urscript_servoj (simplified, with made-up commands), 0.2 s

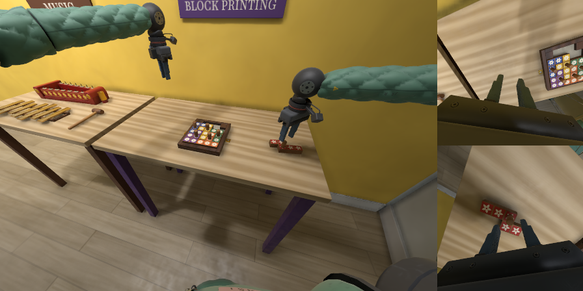R joints 128 68 -124 129 -79 83 34, 580 -341 80, 0 0 -100, -38 92 0, 44. L joints 111 30 -101 75 108 -95 -10, 916 153 232, 0 0 -100, -81 -58 0, 30. Torso joints 475. Camera 145 -12 442, 75 -9 -66, -12 -99 0
right: servoj([2.2284, 1.1892, -2.1647, 2.2583, -1.3848, 1.4409, 0.5943])
right: rq_move(154)
left: servoj([1.9431, 0.5184, -1.7582, 1.3138, 1.8792, -1.6495, -0.1700])
left: rq_move(186)
set_torso([0.475])

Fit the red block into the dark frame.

right: servoj([2.2183, 1.1891, -2.1670, 2.2596, -1.3947, 1.4333, 0.5964])
